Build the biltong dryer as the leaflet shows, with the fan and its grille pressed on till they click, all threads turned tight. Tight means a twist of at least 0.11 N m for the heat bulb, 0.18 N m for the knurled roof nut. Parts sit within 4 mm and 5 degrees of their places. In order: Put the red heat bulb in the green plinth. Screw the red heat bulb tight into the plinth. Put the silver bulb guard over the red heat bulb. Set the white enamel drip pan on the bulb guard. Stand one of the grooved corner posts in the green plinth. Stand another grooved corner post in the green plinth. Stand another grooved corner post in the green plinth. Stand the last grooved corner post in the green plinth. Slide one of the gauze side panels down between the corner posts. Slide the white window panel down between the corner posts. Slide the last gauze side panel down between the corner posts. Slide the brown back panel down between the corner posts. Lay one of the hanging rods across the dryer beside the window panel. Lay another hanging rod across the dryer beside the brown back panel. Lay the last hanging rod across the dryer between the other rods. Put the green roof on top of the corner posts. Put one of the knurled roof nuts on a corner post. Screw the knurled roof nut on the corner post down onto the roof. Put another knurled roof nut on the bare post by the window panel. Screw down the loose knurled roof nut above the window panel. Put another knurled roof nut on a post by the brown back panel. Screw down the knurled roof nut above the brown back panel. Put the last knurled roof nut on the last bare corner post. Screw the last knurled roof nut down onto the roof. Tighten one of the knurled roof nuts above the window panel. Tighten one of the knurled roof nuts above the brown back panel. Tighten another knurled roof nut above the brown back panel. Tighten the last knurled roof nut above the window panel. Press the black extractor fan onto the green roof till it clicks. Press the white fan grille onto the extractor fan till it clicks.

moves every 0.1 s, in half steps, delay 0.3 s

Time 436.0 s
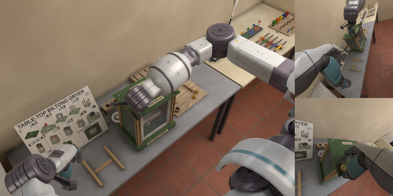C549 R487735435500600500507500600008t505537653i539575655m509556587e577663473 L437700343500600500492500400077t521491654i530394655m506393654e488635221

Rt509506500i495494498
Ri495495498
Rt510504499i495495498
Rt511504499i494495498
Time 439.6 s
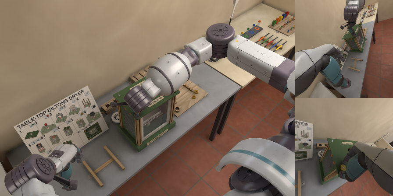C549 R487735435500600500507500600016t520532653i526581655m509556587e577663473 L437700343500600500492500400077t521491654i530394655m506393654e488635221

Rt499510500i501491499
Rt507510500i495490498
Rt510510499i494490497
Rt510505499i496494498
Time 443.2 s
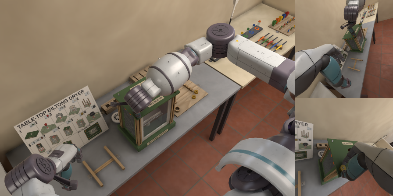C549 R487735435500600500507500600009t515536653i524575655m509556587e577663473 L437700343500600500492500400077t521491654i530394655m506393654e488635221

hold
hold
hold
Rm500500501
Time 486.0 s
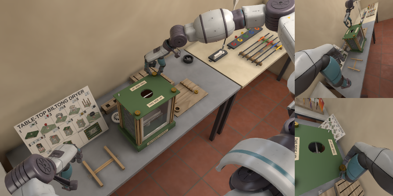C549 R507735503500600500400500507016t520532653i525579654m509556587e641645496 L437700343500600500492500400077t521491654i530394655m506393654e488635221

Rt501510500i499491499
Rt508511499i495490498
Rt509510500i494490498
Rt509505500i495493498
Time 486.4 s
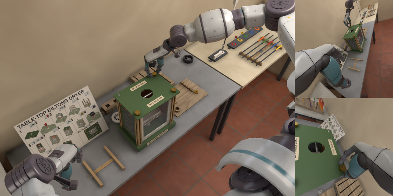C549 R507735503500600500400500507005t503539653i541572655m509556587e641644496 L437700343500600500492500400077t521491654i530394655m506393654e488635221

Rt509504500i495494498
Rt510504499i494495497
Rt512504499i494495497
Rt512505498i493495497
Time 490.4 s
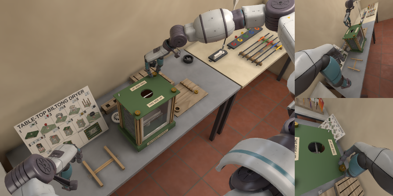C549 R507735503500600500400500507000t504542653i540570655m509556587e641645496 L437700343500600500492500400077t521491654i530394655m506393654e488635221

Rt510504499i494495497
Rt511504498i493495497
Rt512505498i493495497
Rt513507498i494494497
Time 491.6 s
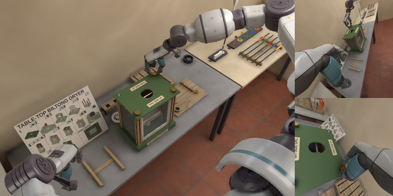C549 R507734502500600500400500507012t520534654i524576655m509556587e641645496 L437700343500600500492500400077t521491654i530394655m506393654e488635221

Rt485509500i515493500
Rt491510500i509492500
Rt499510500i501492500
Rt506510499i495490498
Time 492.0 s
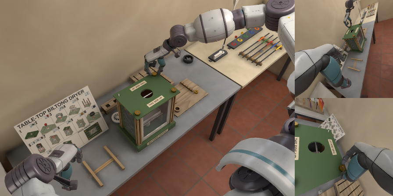C549 R508734503500600500400500507014t512533653i532578655m509556587e641645496 L437700343500600500492500400077t521491654i530394655m506393654e488635221

Rt509510499i494490497
Rt509505500i495493498
Rt509504500i495494498
Rt510503499i494494497
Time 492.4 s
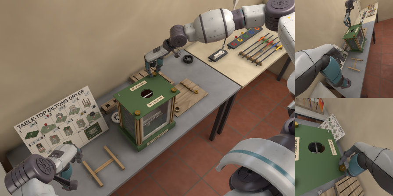C549 R507734503500600500400500507000t505544653i540569655m509556587e641645496 L437700343500600500492500400077t521491654i530394655m506393654e488635221

Rt512503499i494495497
Rt513504499i493495497
Rt514505499i493495497
Rt514506498i493494497
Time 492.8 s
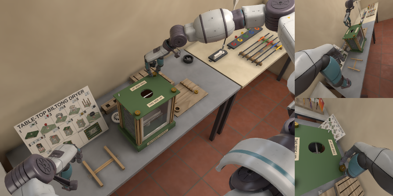C549 R507734502500600500400500507001t506542652i536570655m509556587e641645496 L437700343500600500492500400077t521491654i530394655m506393654e488635221

Rt515507498i495493497
Ri497493498
Rt510506499i499495498
Rt508499500i499501500
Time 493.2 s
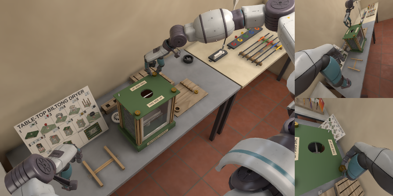C549 R507735503500600500400500507007t511538652i527574655m509556587e641645496 L437700343500600500492500400077t521491654i530394655m506393654e488635221

Rt508494501i499506501
hold
Rt502497500i499504500
hold
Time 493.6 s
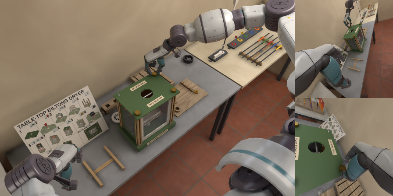C549 R507735503500600500400500507011t517535653i525576655m509556587e641645496 L437700343500600500492500400077t521491654i530394655m506393654e488635221

hold
Ri500501500
Rt500501500i499503500m500500502
Ri499505500m500498505
Rt500502501
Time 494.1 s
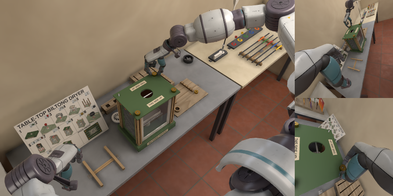C549 R507735503500600500400500507016t521531653i524579654m509556587e641645496 L437700343500600500492500400077t521491654i530394655m506393654e488635221

R500500500t500498501i498508501m500499504
Rt500498500i498508501
Ri498507501
Ri499505500
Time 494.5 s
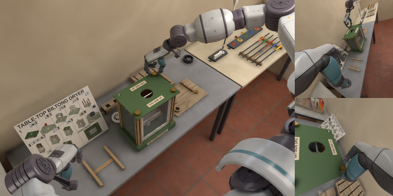C549 R508735503500600500400500507015t521532653i523581654m509554592e641645496 L437700343500600500492500400077t521491654i530394655m506393654e488635221

R500496500
R498482501
R498462501i500499500
R498438499i500497500
R501426498e513466497
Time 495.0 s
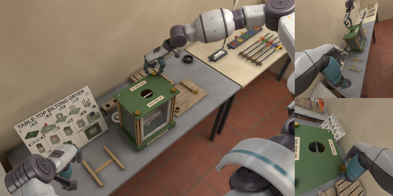C549 R508734503501600500400501507021t521530653i522589655m509554593e641644496 L437700343500600500492500400077t521491654i530394655m506393654e488635221

R504428501i500498500e514466495
R509446504500498500500e515478498
R518478511500494500500i500499500e521498499
R533518517500490500500e528520503
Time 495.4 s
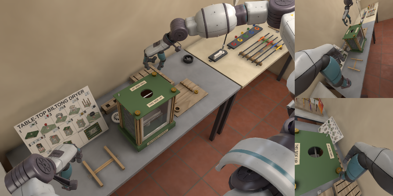C549 R507723503500600500400500507021t521530653i522588655m509554593e643640496 L437700343500600500492500400077t521491654i530394655m506393654e489635221

R549548525498486499500e540538506
R564568531498480499500e550554505
R579588537498476499500e557568504
R586592543499474502500e562570500
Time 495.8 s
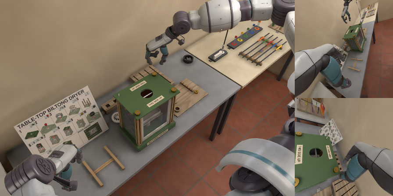C549 R511718504500600501400500503020t521530653i522587655m509554593e647639496 L437700342500600500492500400077t521491654i530394655m506393654e488635221

R592602543498474499500e557574496
R590600542498472499500e551572495
R590598544500472500500e543566493
R590604544500472500500e536564491
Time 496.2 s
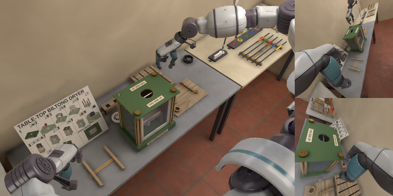C549 R526734512500600501401500488020t521530653i522587655m509554593e658651496 L437700343500600500492500400077t521491654i530394655m506393654e489635221

R590598544500474500500e530560489
R588596544500472500500e521556489
R590602542500472500500e513556491
R590600544500472500500e506554491
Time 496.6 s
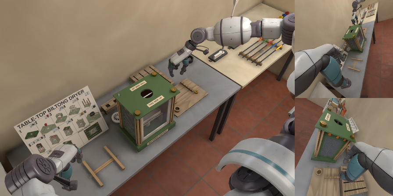C549 R544754521500600500405500469020t521530653i522587655m509554593e668665495 L437700343500600500492500400077t521491654i530394655m506393654e488635221

R590598544500474500500e498552491
R586596541500474500500e490552491
R577584539500476500500e484546492
R562570531501480498500
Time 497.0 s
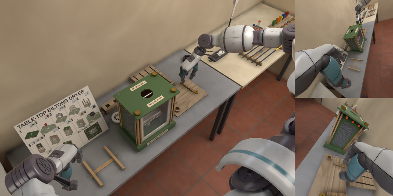C549 R562774530499600500413499451020t521530653i522587655m509554593e671676493 L437700343500600500492500400077t521491654i530394655m506393654e489635221

R542550521501486498500
R526530513501492498500
R511514505
R504504501
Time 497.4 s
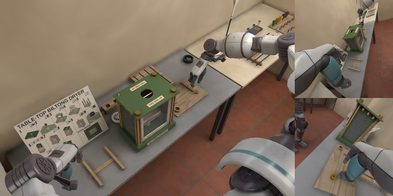C549 R578792537499600499422499438020t521530653i522587655m509554593e669686491 L437700343500600500492500400077t521491654i530394655m506393654e488635221

hold
hold
hold
R498516501
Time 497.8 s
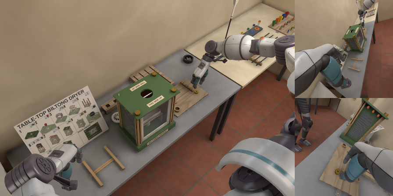C549 R582796539499600499424499435020t521530653i522587655m509554593e667689491 L437700343500600500492500400077t521491654i530394655m506393654e488635221

R494534500
R492556498502500499500
R494562500e466532495
R496554501e469528494
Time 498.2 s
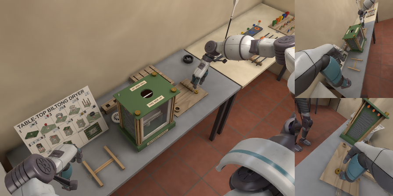C549 R581797539500600500424499435020t521530653i522587655m509554593e667689491 L437700343500600500492500400077t521491654i530394655m506393654e488635221

R498540499e476522496
R500520500
R501508498
hold
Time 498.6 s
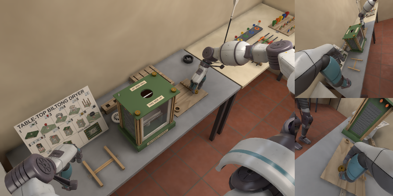C549 R580809539500600500424500435020t521530653i522587655m509554593e660696489 L437700343500600500492500400077t521491654i530394655m506393654e488635221

hold
hold
Rt500502500i500496500
Rt501504500i501494500
Ri501494500
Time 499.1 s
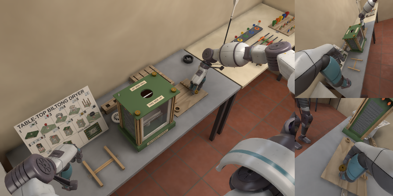C549 R580810539500600501424501435020t521530653i522587655m509554593e659697489 L437700343500600500492500400077t521491654i530394655m506393654e488635221

Rt500504500i501494500
Rt500503500i501494500
Rt500503500i501494500
Rt500501500i500498499
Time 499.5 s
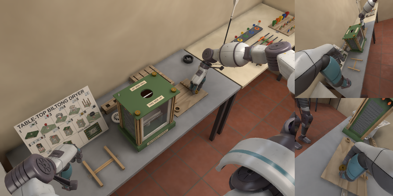C549 R580811539500600501424501435014t522534653i523581655m509554593e659697489 L437700343500600500492500400077t521491654i530394655m506393654e488635221

Rt500504499i500496498m500500498
Rt501508498i501493497m500499496
Rt501508498i501492498
Rt501508498m500500496
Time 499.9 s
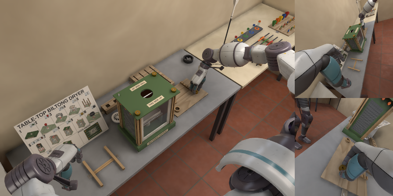C549 R580810539500600501424501435011t521534653i524577655m509554593e659697489 L437700343500600500492500400077t521491654i530394655m506393654e488635221

Rm500500496
Rm500500496
Rm500500496
hold
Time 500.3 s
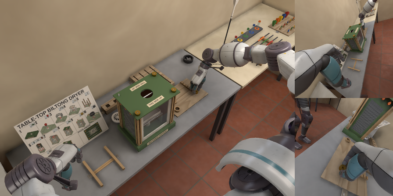C549 R580811539500600501424501435009t521536653i524577655m509554588e659697489 L437700343500600500492500400077t521491654i530394655m506393654e488635221

R500498500m500500496
R500484500
R500466500m500500497
R499438502m500501497
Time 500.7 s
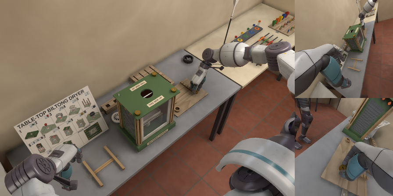C549 R580811539500600501424501435010t521536653i524577655m509554584e659697489 L437700343500600500492500400077t521491654i530394655m506393654e488635221

R499418502
R485402500e528444513
R468402498e511446515
R434412499e478460515
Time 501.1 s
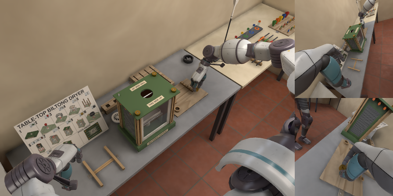C549 R580802539500600501424501435010t521536653i524577655m509555579e663694490 L437700343500600500492500400077t521491654i530394655m506393654e488635221

R405432500e445478514
R382442500e418486514
R376446499e407486509
R374444500e401486505
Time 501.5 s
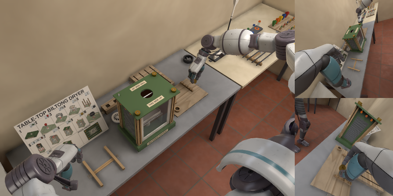C549 R571783539500600501424501435010t521536653i524577655m509555579e666683492 L437700343500600500492500400077t521491654i530394655m506393654e488635221

R374444498e396486502
R377448495e395488497
R376444492e394484493
R378440485e398480488
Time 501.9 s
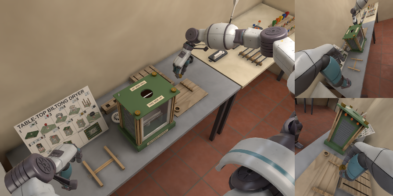C549 R546772539500600500424500435010t521536653i524577655m509555579e648680494 L437700343500600500492500400077t521491654i530394655m506393654e488635221

R381442473e405478485
R386440462e415474484
R391440451e425472485
R396438440e440470486
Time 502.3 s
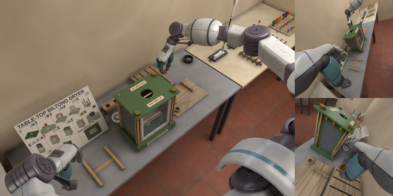C549 R522760536500600500424500435010t521536653i524577655m509555579e626677493 L437700343500600500492500400077t521491654i530394655m506393654e488635221

R403440429e449468489
R412440419e461466490
R417438412e469464492
R428440403e478462496
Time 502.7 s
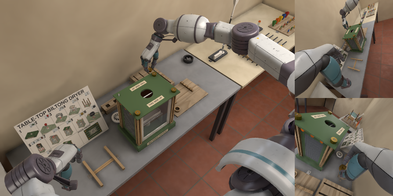C549 R499748526501600500424501435010t521536653i524577655m509555579e610672489 L437700343500600500492500400077t521491654i530394655m506393654e488635221

R434446396e480464497
R441444394e483462495
R441442392e479460493
R444446388e474462489
